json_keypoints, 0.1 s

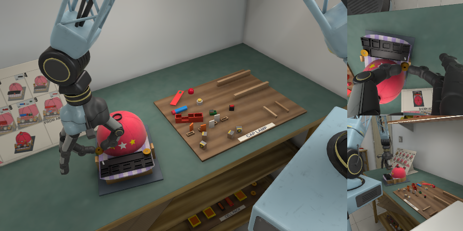R 611 283 114, -1 -1 -100, 42 91 -1, 14, tips 0 -20 158, 30 95 176, 0 17 160, -30 94 176. Camera 77 481 656, 56 -52 -64, -71 -70 -6
{"arm": {"points": [611.8, 284.0, 233.9, 603.6, 267.9, 114.1, 617.9, 298.7, 113.8], "thumb": [0.0, -20.4, 158.2], "index": [30.3, 94.9, 176.0], "middle": [0.0, 16.8, 160.4], "ring": [-30.3, 94.5, 176.2]}}

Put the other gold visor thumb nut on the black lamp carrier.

{"arm": {"points": [611.8, 284.5, 213.7, 607.7, 275.6, 93.7, 616.1, 293.7, 93.7], "thumb": [0.0, -13.8, 154.9], "index": [30.3, 94.7, 176.1], "middle": [0.0, 7.6, 156.0], "ring": [-30.3, 94.3, 176.3]}}
